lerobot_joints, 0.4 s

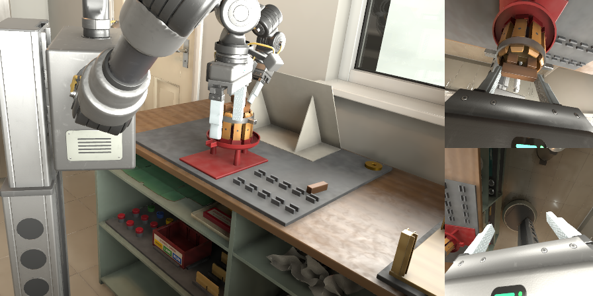R joints 160 52 -113 141 -79 52 -150, 300 -320 328, 0 0 -100, -57 -82 0, 110. L joints 124 24 -132 85 -68 67 -3, 489 221 227, -48 -30 -82, 53 -85 0, 69. Torso joints 681. Base. Camera 89 -1088 598, 24 89 -38, 97 -23 8
{"right_j1.pos": 160.3, "right_j2.pos": 51.6, "right_j3.pos": -113.1, "right_j4.pos": 141.0, "right_j5.pos": -79.3, "right_j6.pos": 52.4, "right_j7.pos": -149.7, "right_grip.pos": 100, "left_j1.pos": 123.8, "left_j2.pos": 24.3, "left_j3.pos": -131.8, "left_j4.pos": 85.3, "left_j5.pos": -68.1, "left_j6.pos": 67.4, "left_j7.pos": -3.1, "left_grip.pos": 63, "t1.pos": 680.9, "forward.pos": 0.0, "left.pos": 0.0, "turn_left.pos": 0.0}

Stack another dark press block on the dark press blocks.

{"right_j1.pos": 160.3, "right_j2.pos": 51.6, "right_j3.pos": -113.0, "right_j4.pos": 141.0, "right_j5.pos": -79.3, "right_j6.pos": 52.4, "right_j7.pos": -149.7, "right_grip.pos": 100, "left_j1.pos": 123.8, "left_j2.pos": 24.3, "left_j3.pos": -131.8, "left_j4.pos": 85.4, "left_j5.pos": -68.1, "left_j6.pos": 67.3, "left_j7.pos": -3.0, "left_grip.pos": 76, "t1.pos": 680.9, "forward.pos": 0.0, "left.pos": 0.0, "turn_left.pos": 0.0}
